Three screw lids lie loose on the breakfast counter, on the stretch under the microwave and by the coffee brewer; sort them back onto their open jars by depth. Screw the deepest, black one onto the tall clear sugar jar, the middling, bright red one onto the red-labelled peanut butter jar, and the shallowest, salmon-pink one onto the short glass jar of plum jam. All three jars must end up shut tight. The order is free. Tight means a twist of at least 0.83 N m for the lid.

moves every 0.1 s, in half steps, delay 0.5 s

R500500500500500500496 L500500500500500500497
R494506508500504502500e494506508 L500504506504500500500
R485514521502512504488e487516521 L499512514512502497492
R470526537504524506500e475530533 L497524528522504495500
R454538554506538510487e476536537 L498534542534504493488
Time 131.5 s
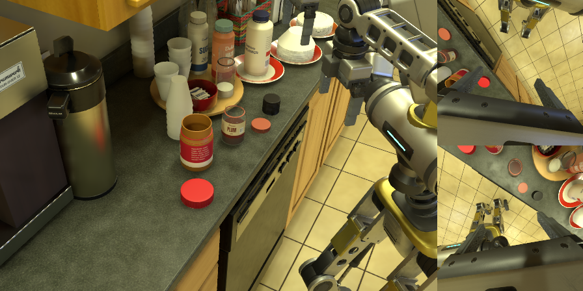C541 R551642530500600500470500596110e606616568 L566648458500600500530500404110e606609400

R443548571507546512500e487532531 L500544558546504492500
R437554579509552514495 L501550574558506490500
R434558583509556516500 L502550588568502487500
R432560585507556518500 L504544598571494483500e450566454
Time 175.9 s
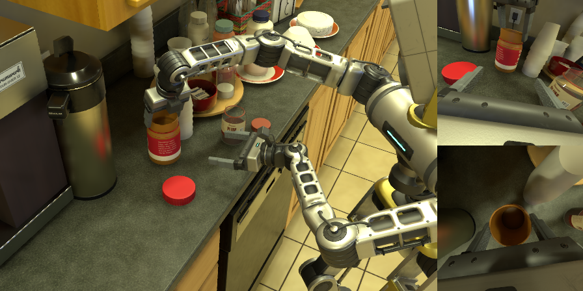C541 R466702513480594528582500557080e535658539 L505714501408517534535500594110e570702411

R518474495
R546470488
R577476477
R591486476
R585494478
R561504483
R534512491
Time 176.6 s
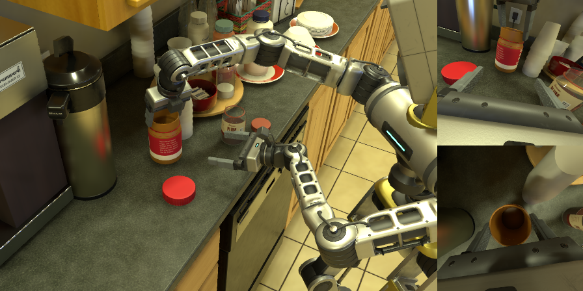C541 R469699512481594528582500557080e536657542 L504715501408518534535500594110e570702411

R514514495
R506512498
R502504498
hold
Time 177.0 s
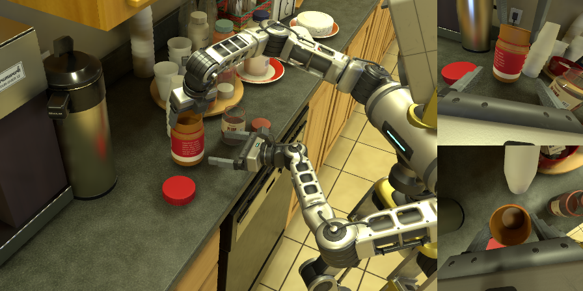C541 R487698507480594528582500557080e539656551 L504714501408517534535500594110e570702411

hold
hold
R500496500
hold
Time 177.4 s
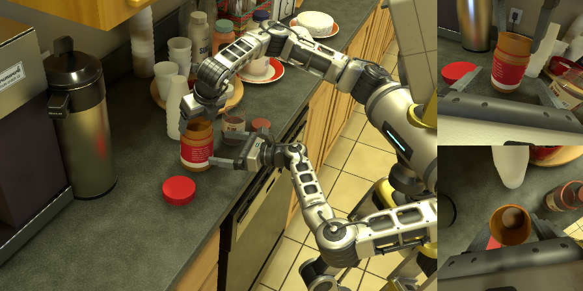C541 R490702507480594528582500557080e539658551 L504714501408517534535500594110e570702411

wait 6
R500500500500500500530
hold
hold
hold
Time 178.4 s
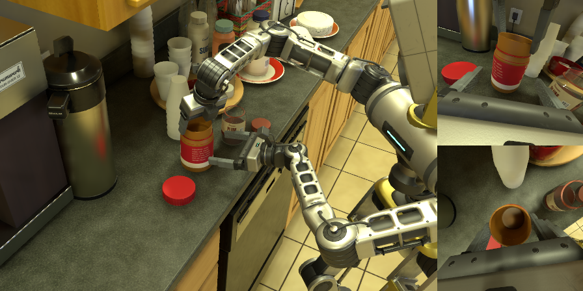C541 R490702507481594528582500557080e539658551 L504714501408517534535500594110e570702411

R502498498
R506486494
R507468488e504474490
R505446476500496496500e505454476
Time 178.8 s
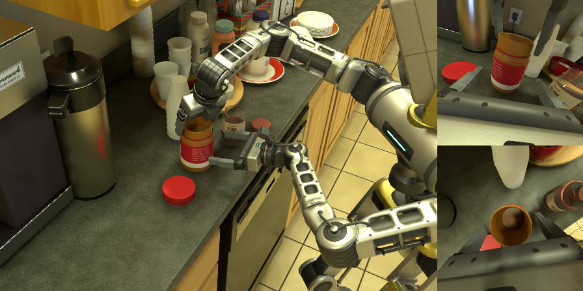C541 R490702507481594528582500557110e539658551 L505714501408517534535500594110e570702411

R498430460498488494500e504444460
R483436437495476488500e495456434
R468454417495464484500
R460482404493458482500
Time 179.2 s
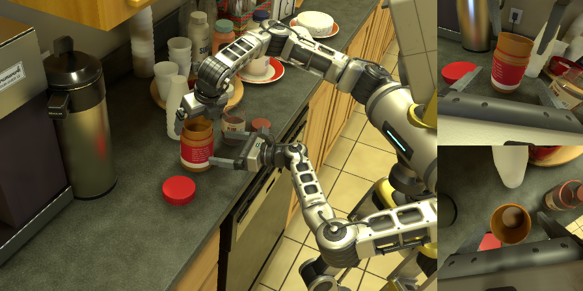C541 R490698505481594528582500557110e540655550 L504715501408517534535500594110e570702411

R460510404491454480500
R469548423489450482500
R478582449489448484500
R489602476487452487500
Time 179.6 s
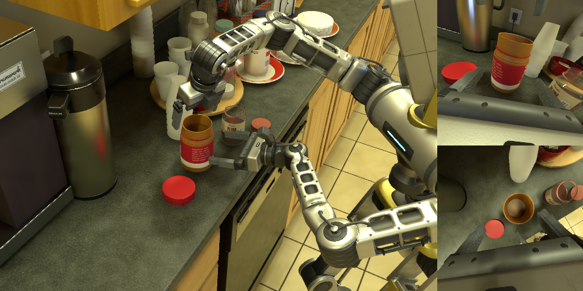C541 R487685492484596523571495571110e538646536 L505714501408517534535500594110e570702411

R498608490487456489500
R502600498490460490500
R504586498492466490500
R502562498494476492500
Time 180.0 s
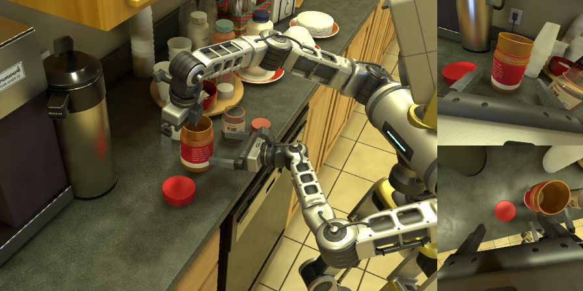C541 R480694475492599511539493592110e535653519 L505714501408517534535500594110e570702411

R502540498496486496500
R502518500 L500500500
hold
R498500500500500500500
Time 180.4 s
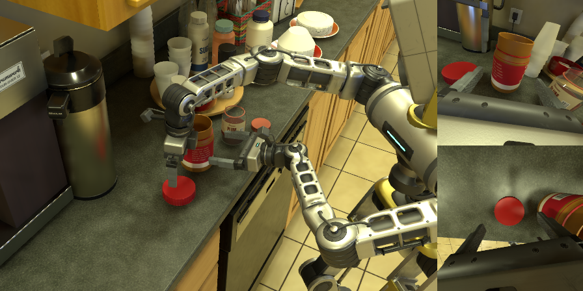C541 R480718474499600501507499600110e532664524 L505714501408517534535500594110e570702411

hold
R500500500
R500502500
R500514500
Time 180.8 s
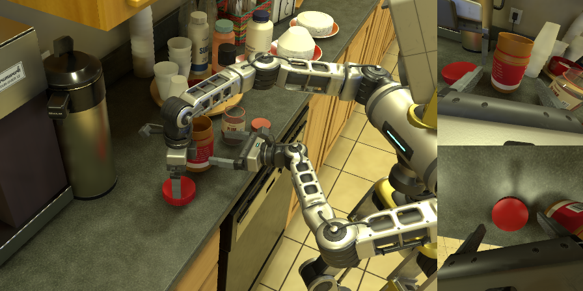C541 R480721474500600500503500600110e532667524 L504714501408517534535500594110e570702411

R500528500
R500540502
R500544502
R500538500
R500526500
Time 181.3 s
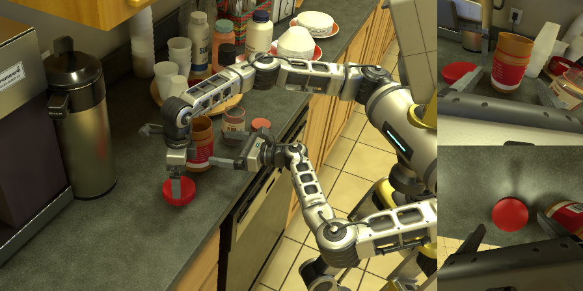C541 R480722474500600500502500600110e532668524 L505714501408517534535500594110e570702411

R500512500
hold
hold
R500500500500500500460
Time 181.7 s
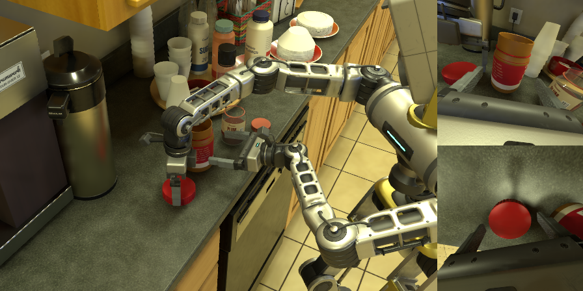C541 R480730474500600500502500600110e531672524 L504714501408517534535500594110e570702411

R500500500500500500460
R500500500500500500460
R500500500500500500460
R500500500500500500490
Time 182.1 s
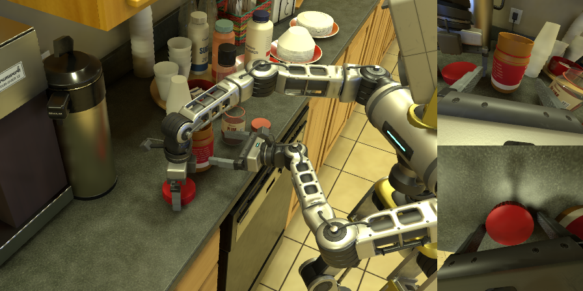C541 R480733474500600500502500600110e531673524 L504714501408517534535500594110e570702411

R500500500500500500490
R500500500500500500490
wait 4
R500482500 L486504505
R500460500 L470506509
R500434500 L455508516
R500412500 L445512518
R500396500500502500500 L447512518
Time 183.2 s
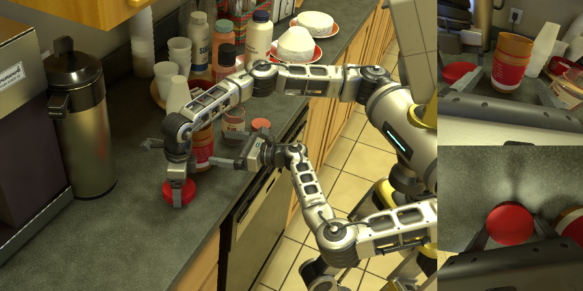C541 R480733474500600500502500600086e531673524 L504714501408517534535500594110e570702411

R500390500 L453508516
R502388504 L463506514
R507394516 L474504509500500500460
R518428551500502500500e512460550 L486502505500500500460
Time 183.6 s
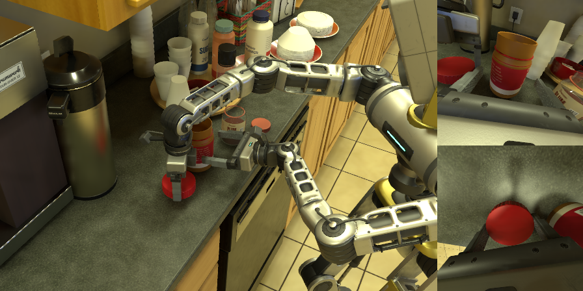C541 R480722474500600500502500600086e532666524 L497716503408517534535500594110e569702417

R530464585 L496500502500500500460
R534488603
R534498601502502498500
R530504583
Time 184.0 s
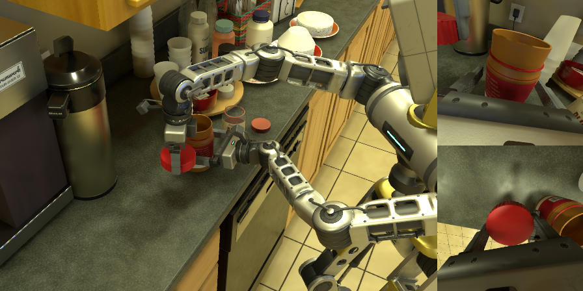C541 R481698475500600500503500600086e534655522 L487718507408517534535500594110e569700424

R523508563 L500500500500500500460
R514516537500500500500 L500500500500500500490
R505522518 L500500500500500500490
R500518506 L500500500500500500490
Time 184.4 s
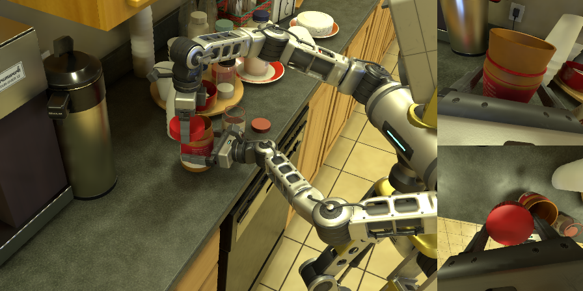C541 R487690493500600500504500600086e538653544 L486718507408517534534500594110e569700424

hold
hold
hold
hold
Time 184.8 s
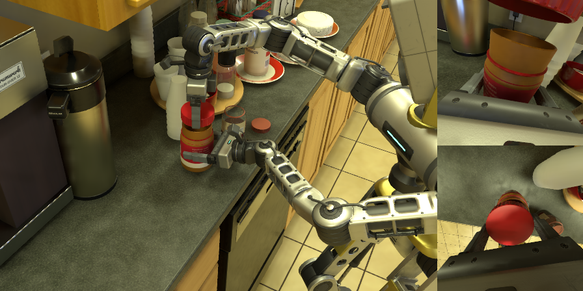C541 R491692505500600500505500600086e541656554 L486718507408517534534500594088e569700424

hold
R500504500
R496510502
R496516502
R498516502
R500512500500480500500
R500508500500444500500
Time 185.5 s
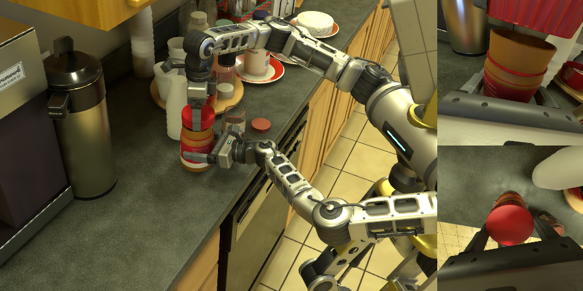C541 R491694505500600500505500600086e541656554 L486718507408517534534500594088e569700424

R500506500500418500500
R500506500500410500500
R500506500500430500500
R500506502500466500500
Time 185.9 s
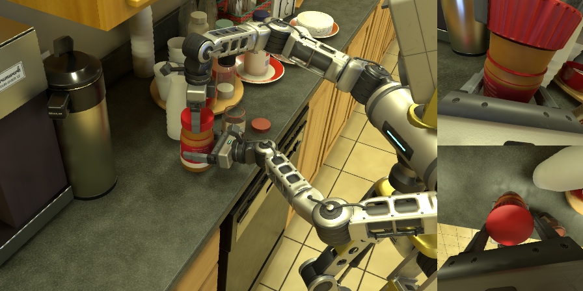C541 R491697505500600500499500600086e541658555 L486718507408517534534500594088e569700424

R500504500
hold
hold
hold
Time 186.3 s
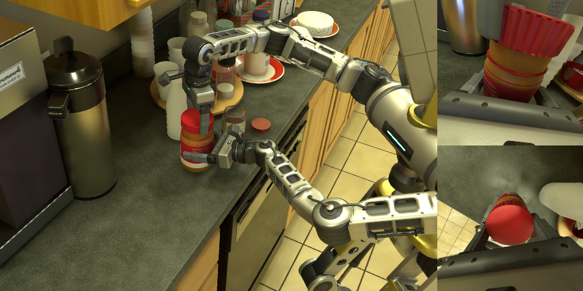C541 R491699505500600500447500585086e541659555 L486718507408517534534500594088e569700424

R500504500
R500514500
R500520500
R500518500
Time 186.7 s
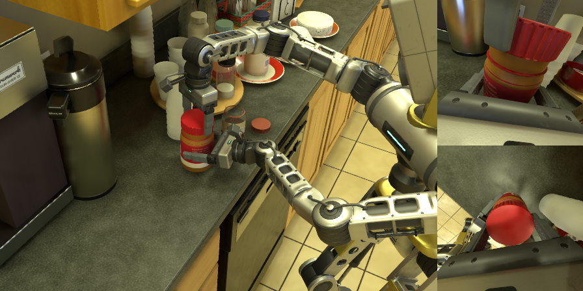C541 R491699505500600500440500580086e541660555 L486718507408517534534500594088e569700424

R502514500500512498500
R500512500500534500500
R500512500500560500500
R500510500500580500500
R500510500500590500500
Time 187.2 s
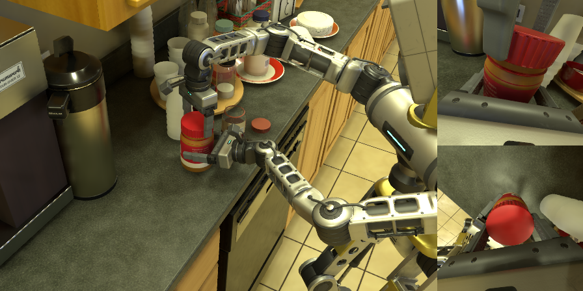C541 R491702505500600500440500580086e541661556 L486718507408517534534500594088e569700424

R500510498500594500500
R500508498500594500500
R500508498500594500500
R500508498500594500500
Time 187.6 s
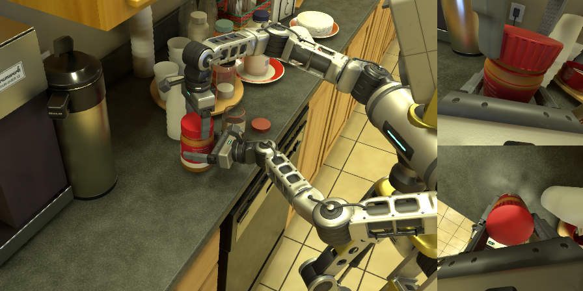C541 R491702505500600500477500597086e541661556 L486718507408518534535500594088e569700424

R500510498500594500500
R500508498500594500500
R500508498500594500500
R500508498500594500500
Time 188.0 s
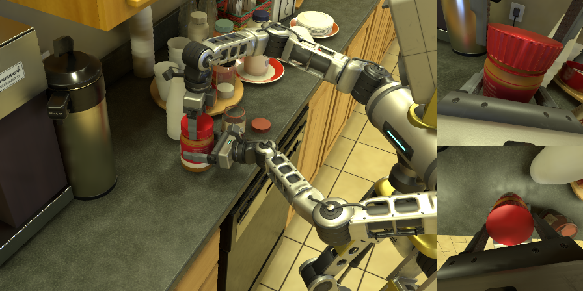C541 R491702505500600500537500593086e541661556 L486718507408518534535500594088e569700424

R500510498500594500500
R500510498500594500500
R498508498500594500500
R498508498500594500500
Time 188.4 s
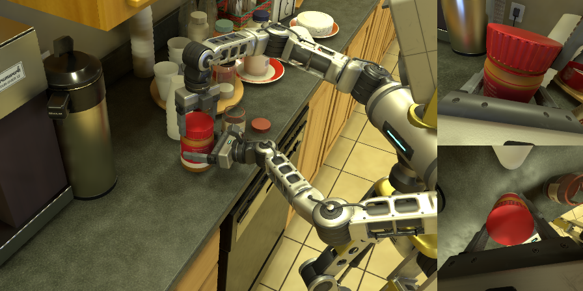C541 R491702505500600500592500539086e541661556 L486718507408518534535500594088e569700424

R498510498500594500500
R498510498500594500500
R498508498500594500500
R498508498500594500500
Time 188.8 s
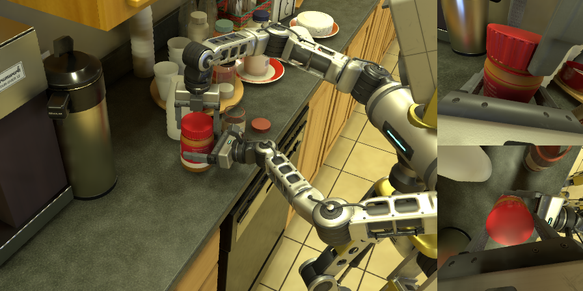C541 R491702505500600500598501478086e541661555 L486718507408518534535500594088e569700424

R498508500500594500500
R498510500500594500500
R498508500500594500500
R498508500500594500500
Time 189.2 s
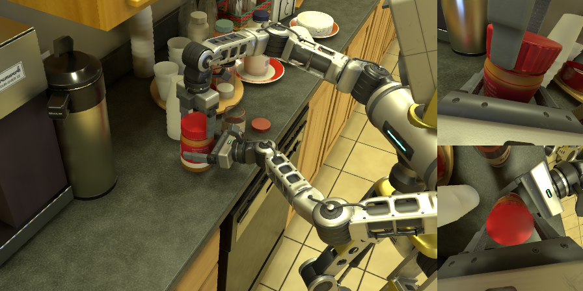C541 R490702505500600500553500415086e541661555 L486718507408518534535500594088e569700424

R498510500500594500500
R498510500500592500500
R498508500500588500500
R498508500500580500500
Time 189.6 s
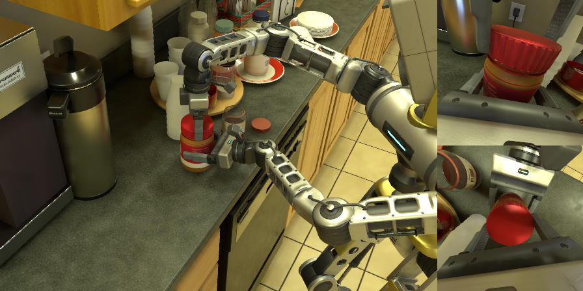C541 R490703505500600500495500400086e541661556 L486718507408518534535500594088e569700424

R498510500500572500500
R498510500500564500500
R498508500500556500500
R498508500500544500500
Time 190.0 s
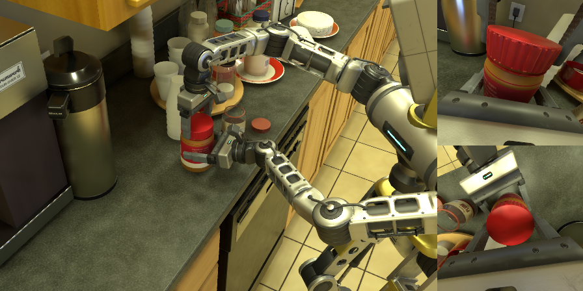C541 R491703505500600500429500429086e541660556 L486718507408518536537500593088e569700423

L498502498498488500460
R494506502500522500500 L498502498498486500490
L500502498500486500490
L500502498500488500490
